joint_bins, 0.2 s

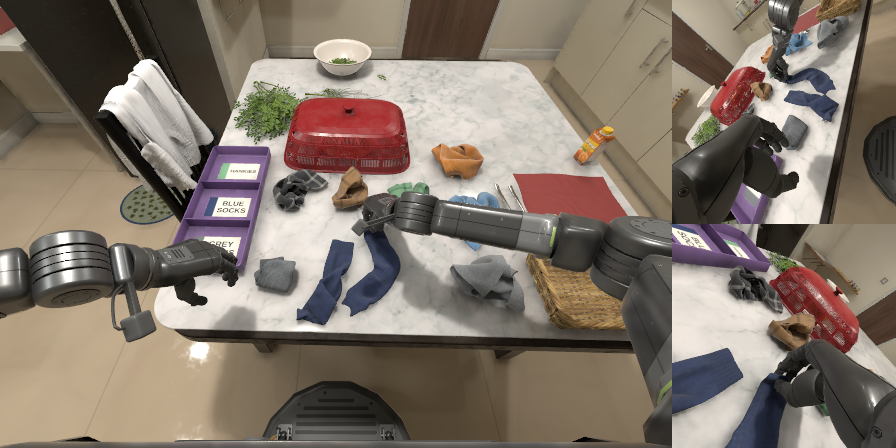R joints 64 35 -92 95 29 -50 63, 518 -93 39, 6 2 -100, 95 32 7, 0, tips 17 44 123, 24 58 126, 5 58 125, -12 51 122, -27 53 109. L joints 94 82 -119 140 55 -38 25, 302 218 145, 0 -1 -100, -71 70 0, 39, tips 15 -19 124, 21 -74 125, 4 -74 125, -13 -75 122, -28 -76 109. Torso joints 320. Base. Head 0 52. Camera 77 1 643, 60 0 -80, 0 -100 0

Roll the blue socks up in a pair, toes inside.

124 122 128 116 123 134 127 0 128 128 128 128 128 128 128 128 128 128 128 128 128 128 128 128 128 128 128 128 128 128 106 128 128 128 128 128 128 128 128 128 128 128 128 128 128 128 128 128 128 128 128 128
